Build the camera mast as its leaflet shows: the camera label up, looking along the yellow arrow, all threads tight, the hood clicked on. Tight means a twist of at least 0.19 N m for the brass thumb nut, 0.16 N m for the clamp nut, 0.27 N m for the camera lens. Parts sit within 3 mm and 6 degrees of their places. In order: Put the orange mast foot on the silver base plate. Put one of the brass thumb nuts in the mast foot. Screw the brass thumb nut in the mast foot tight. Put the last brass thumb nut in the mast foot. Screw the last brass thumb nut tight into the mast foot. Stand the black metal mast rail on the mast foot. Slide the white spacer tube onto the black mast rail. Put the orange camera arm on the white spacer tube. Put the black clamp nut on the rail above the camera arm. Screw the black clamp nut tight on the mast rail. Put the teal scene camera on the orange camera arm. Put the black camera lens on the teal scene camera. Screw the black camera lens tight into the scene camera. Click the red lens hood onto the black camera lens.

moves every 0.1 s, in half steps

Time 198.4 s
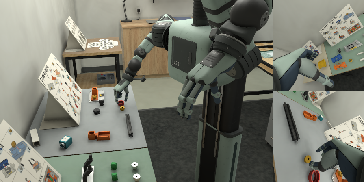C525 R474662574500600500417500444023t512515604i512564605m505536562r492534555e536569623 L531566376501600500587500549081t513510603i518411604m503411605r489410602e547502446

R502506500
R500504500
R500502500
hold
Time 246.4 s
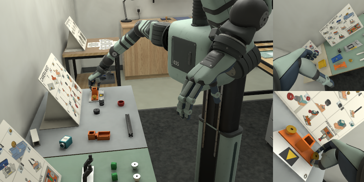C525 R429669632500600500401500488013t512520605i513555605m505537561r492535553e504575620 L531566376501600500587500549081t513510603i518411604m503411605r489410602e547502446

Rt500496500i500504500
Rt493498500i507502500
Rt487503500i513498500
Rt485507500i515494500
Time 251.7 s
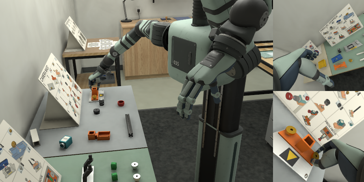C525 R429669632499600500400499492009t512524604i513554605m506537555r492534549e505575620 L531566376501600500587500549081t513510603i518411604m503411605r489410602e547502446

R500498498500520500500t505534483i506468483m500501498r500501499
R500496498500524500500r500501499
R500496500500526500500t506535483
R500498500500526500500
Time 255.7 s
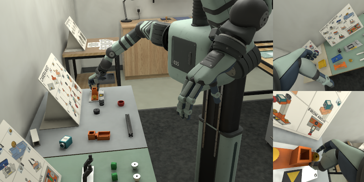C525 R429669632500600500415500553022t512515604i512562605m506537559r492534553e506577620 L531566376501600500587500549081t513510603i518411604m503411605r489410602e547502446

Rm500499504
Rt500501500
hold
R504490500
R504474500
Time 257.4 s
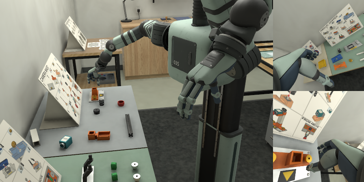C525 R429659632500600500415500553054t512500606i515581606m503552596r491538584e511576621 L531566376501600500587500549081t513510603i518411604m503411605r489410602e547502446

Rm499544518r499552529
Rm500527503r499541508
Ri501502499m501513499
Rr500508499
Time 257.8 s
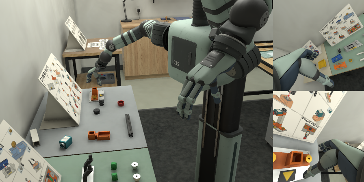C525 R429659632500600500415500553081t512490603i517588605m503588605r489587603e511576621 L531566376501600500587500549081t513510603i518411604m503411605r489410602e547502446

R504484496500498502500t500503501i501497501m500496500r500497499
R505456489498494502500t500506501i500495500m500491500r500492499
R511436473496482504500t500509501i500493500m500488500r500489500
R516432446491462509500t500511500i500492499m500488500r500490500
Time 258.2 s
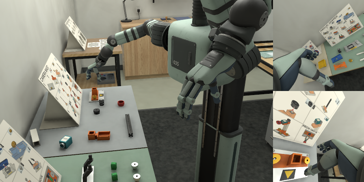C525 R430649627497600498410499544070t512497605i517580607m503579605r489579602e516575622 L531566376501600500587500549081t513510603i518411604m503411605r489410602e547502446

R519442425487448514500t500511500i500494499m500488500r500489500
R519462419486442514500t500511500i500494499m500488500r500489500
R517480419486440514500t500511500i500493500m500488500r500489500
R515492420487440514500t500512500i500490500m500495500r500495500
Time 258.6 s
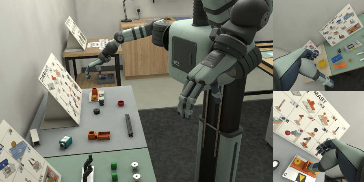C525 R433642610491598485400491503046t512510604i517571605m503565605r489566602e527574623 L531566376501600500587500549081t513510603i518411604m503411605r489410602e547502446

R513498420489442511500t500505500i500489500m500495500r500495500
R511500422489440511500t500503500i500495500r500497500
R509502426491440511500t500503500i500495500r500497500e476506499
R508506431495440509500t501507499i500497499m500498499e460502499
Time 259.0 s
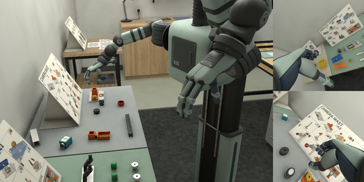C525 R435643593493596474410483460035t512515604i517563605m504562605r489563602e525575623 L531566376501600500587500549081t513510603i518411604m503411605r489410602e547502446

R504508433499440508500t501500500i500499500m499500500e449494496
R502510435499440508500t500501500i500499500m499500500
R501510437501440508500m500501500
R501512441503440508500
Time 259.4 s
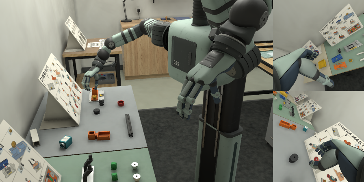C525 R435646579499596473438478424032t513517604i517562605m503562605r489562602e511573622 L531566376501600500587500549081t513510603i518411604m503411605r489410602e547502446

R501514443503440508500m501500500
R502514445503438508500
R502514447505440507500
R504512447505440507500
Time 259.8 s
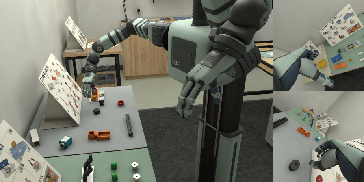C525 R435649567506597477480478404032t513517604i517561605m504562605r489562602e494571616 L531566376501600500587500549081t513510603i518411604m503411605r489410602e547502446

R508512447505440507500
R512512448505440507500
R520510451505440509500
R527508453505440509500
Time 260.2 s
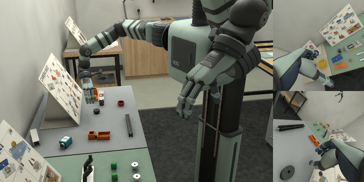C525 R438652557509598484526482405032t513517604i517561605m504562605r489562602e478571605 L531566376501600500587500549081t513510603i518411604m503411605r489410602e547502446

R531508458505442507500
R534504464505448507500
R536504466503454508500
R545504469503452506500
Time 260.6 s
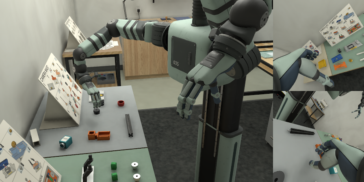C525 R445654549509599490561486422032t513517604i517561605m504562605r489562602e469569596 L531566376501600500587500549081t513510603i518411604m503411605r489410602e547502446

R553502470505448505500
R561498473505444507500
R575498473503442508500
R582496476503440508500e473418411
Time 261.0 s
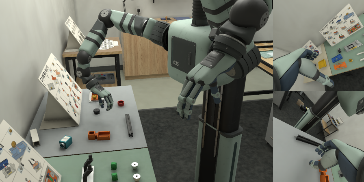C525 R459654543507600496589492455032t513517604i517561605m504562605r489562602e463554583 L531566376501600500587500549081t513510603i518411604m503411605r489410602e547502446

R586500480503440508500e475420386
R588504482503440508500e479432359
R590510479503440508500e488452332
R581520482503448506500e498480333
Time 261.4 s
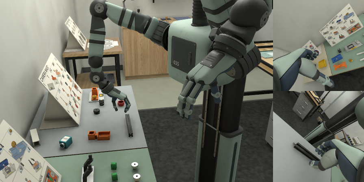C525 R477656538501600500600499499032t513517604i517561605m504562605r489562602e459539554 L531566376501600500587500549081t513510603i518411604m503411605r489410602e547502446

R559530487500464504500e503512369
R533532492500480502500e501526419
R514524498500492500500
R502516502
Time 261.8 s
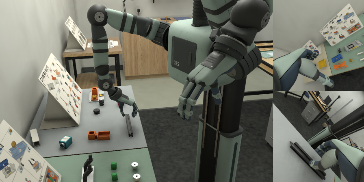C525 R484661537500600501599500512032t513517604i517561605m504562605r489562602e459543534 L531566376501600500587500549081t513510603i518411604m503411605r489410602e547502446

R500512502
R502508500
R502506500
R500504500
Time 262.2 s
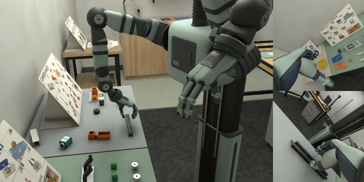C525 R483663537500600500599499512032t513517604i517561605m504562605r489562602e458545534 L531566376501600500587500549081t513510603i518411604m503411605r489410602e547502446

hold
R502502502
hold
hold
hold
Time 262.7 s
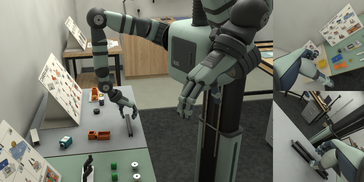C525 R483664537500600500599500512032t513517604i517561605m504562605r489562602e458546534 L531566376501600500587500549081t513510603i518411604m503411605r489410602e547502446

hold
hold
hold
R500500502
R500502504
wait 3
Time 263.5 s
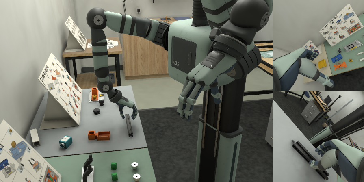C525 R483664537500600500599500512032t513517604i517561605m504562605r489562602e458546534 L531566376501600500587500549081t513510603i518411604m503411605r489410602e547502446

R502508500
R504520500498500502500
R504528500
R502532500
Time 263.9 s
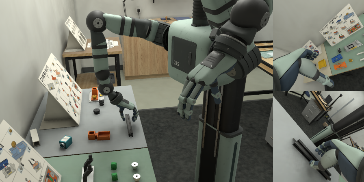C525 R484668537500600500599500512032t513517604i517561605m504562605r489562602e457550533 L531566376501600500587500549081t513510603i518411604m503411605r489410602e547502446

R500528500
R500522502
R502512502
hold
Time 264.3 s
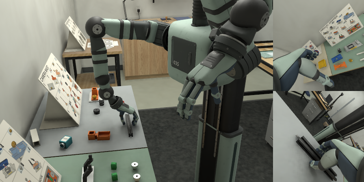C525 R483673537500600500599500512032t513517604i517561605m504562605r489562602e456555533 L531566376501600500587500549081t513510603i518411604m503411605r489410602e547502446

hold
Rt500501500i500498500m500499500r500498500
Rt500505500i500495500m500496500r500495500
Rr500495500
Ri500495500m500496500r500495500
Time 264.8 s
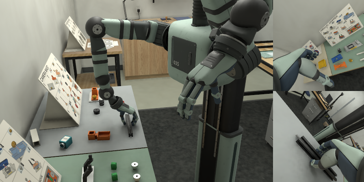C525 R483673537500600500599500512024t513521604i517557605m504558605r489558602e456555533 L531566376501600500587500549081t513510603i518411604m503411605r489410602e547502446

Rt500504500i500495500m500496500r500495500
Rt500504500i500495500m500496500r500495500
Rt500504500i500495500m500496500r500495500
Rt500499500i500499500m500496500r500495500
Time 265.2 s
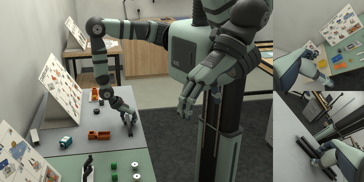C525 R484673537500600500599500512018t513523605i517553606m504554605r489553603e456555533 L531566376501600500587500549081t513510603i518411604m503411605r489410602e547502446

Rm500496500r500500499
Rm500495500
Rt500502500i500499500m499500500r500499500
Rt501515496i500492497m500498498r500499500
Rt503528490i500485495m500494497r500498499
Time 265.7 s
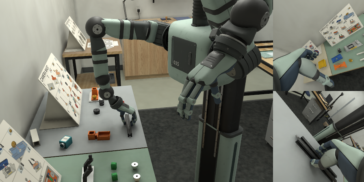C525 R483673537499600500599501512017t513522605i517552605m503552605r489552602e456555533 L531566376501600500587500549081t513510603i518411604m503411605r489410602e547502446

Rt504535483i499480491m501490495r501495498
Rt504533485
Ri498480491m500489495r501496499
Rt503532485r500496499
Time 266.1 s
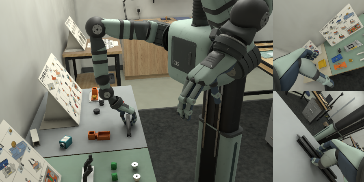C525 R483673537500600500599501512014t514525604i519552605m504551605r490551602e456555533 L531566376501600500587500549081t513510603i518411604m503411605r489410602e547502446

Rm500490496
Rt502534484
R500494502
R499470506502498502500
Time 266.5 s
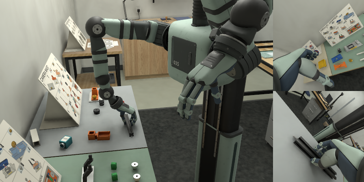C525 R483673537499600500599501512014t513523605i526549605m503551605r490552602e456554533 L531566376501600500587500549081t513510603i518411604m503411605r489410602e547502446

R494444515507496507500
R478432539518490518500t504535483i491482491r501494498e530426468
R465436565528484529500e542432445
R455452580534478536500e539458439
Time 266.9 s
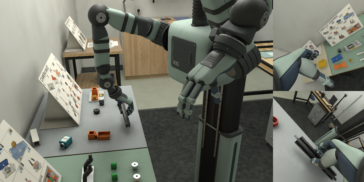C525 R478660546486598511597511520014t513524605i520550605m503551605r490551602e462540527 L531566376501600500587500549081t513510603i518411604m503411605r489410602e547502446

R452470584537476538500e531488438
R452478588537476538500e521510443
R452476592537474540500
R454470592535472540500
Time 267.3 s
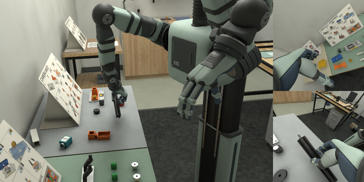C525 R466653565455584531585530543014t513524604i517551605m503550605r490550601e467541515 L531566376501600500587500549081t513510603i518411604m503411605r489410602e547502446

R457464594533470540500
R461460595533466538500
R461456595533466538500
R461454595531464537500
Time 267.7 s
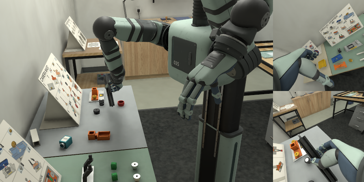C525 R455644585426558534561538569014t513524604i517551605m503550605r490550601e467553508 L532566376501600500587500549081t513510603i518411604m503411605r489410602e547502446

R461454593531464537500
R460454589532464534500
R459456583532462534500
R459460575534462532500e520682554
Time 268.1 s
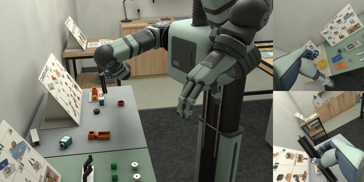C525 R445633604407529520529531590014t513524604i517551605m503550605r490550601e466584510 L531566376501600500587500549081t513510603i518411604m503411605r489410602e547502446

R458466569536462530500e530668581
R455470566536462530500e542650600
R459478559534462530500e558632600
R469500544527470523500t505534484i499480492r500498499e562602581
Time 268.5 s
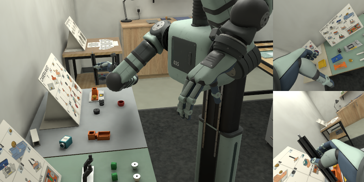C525 R434626616400506497498509600014t513524604i517551605m503550605r490550601e475616529 L531566376501600500587500549081t513510603i518411604m503411605r489410602e547502446

R481520528518480514500e555568556
R492522515509492509500e534536528
R500518504504498504500t504534483i494479489e513514511
R504512500
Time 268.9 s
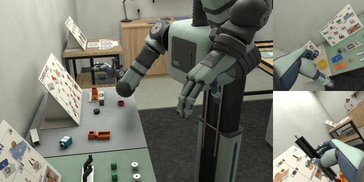C525 R431630619401500488488500599014t513524605i523550605m503551605r490551602e482626537 L531566376501600500587500549081t513510603i518411604m503411605r489410602e547502446

R504508502
R502506502
R502504502
R502504502
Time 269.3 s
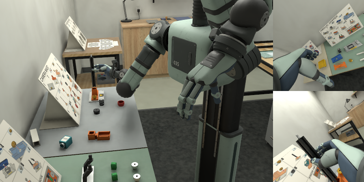C525 R431632620401500488488500599014t513524604i520550605m503551605r490551601e483626537 L531566376501600500587500549081t513510603i518411604m503411605r489410602e547502446

hold
R504500500
hold
hold
hold
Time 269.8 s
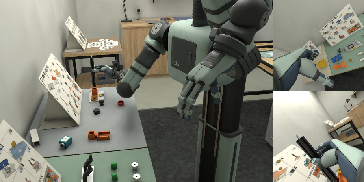C525 R432632620401500488488500599014t513524604i520550605m503551605r490551601e483627537 L531566376501600500587500549081t513510603i518411604m503411605r489410602e547502446

Rt506534483i497479490
hold
hold
R500500500i501480491r500499500
